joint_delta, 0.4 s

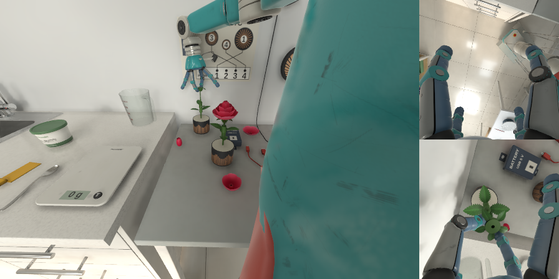R joints 64 65 -69 40 93 -90 -107, 486 -603 1064, -16 0 -99, -7 100 1, 16, tips 0 -15 123, 91 0 113, 0 14 124, -90 0 113. L joints 99 60 -57 98 -67 112 -24, 412 214 1366, 0 0 -100, 0 -100 0, 126, tips 0 73 123, 73 0 123, 0 -73 123, -73 0 123. Torso joints 614. Base. Head -59 34. Camera 121 -76 1227, 42 -71 -57, -86 -51 0

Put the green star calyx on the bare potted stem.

R477473504468495526486493t500503499i499500501m500496499r497500497 B500500500
